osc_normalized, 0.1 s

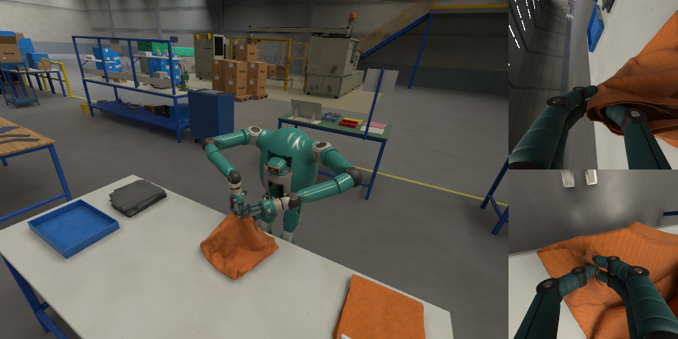R 457 -68 54, 4 15 -99, 9 98 15, 0, tips 0 -4 141, 12 8 144, -12 8 145. L 640 84 236, 62 -72 -30, -32 12 -94, 0, tips 0 7 146, 12 -2 147, -12 -3 147. Base. Camera 1376 554 909, -77 -45 -45, -52 85 5

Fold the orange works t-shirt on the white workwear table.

[0.005, -0.003, 0.064, 0.014, -0.005, -0.024, 1.00, 0.000, 0.000, 0.000, 0.000, 0.000, 0.000, 0.000, 0.000, 0.000, 0.000, 0.000, 0.000, 0.000, 0.000, 0.000, 1.00, 0.000, 0.000, 0.000, 0.000, 0.000, 0.000, 0.000, 0.000, 0.000, 0.000, 0.000, 0.000]
